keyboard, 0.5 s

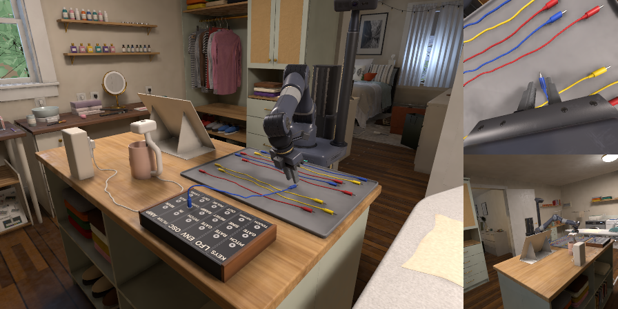R 212 422 913, 33 92 23, 57 0 -82, 23. Base. Camera 470, 0 34 94, 100 1 0

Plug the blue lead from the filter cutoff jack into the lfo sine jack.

> f6 s1
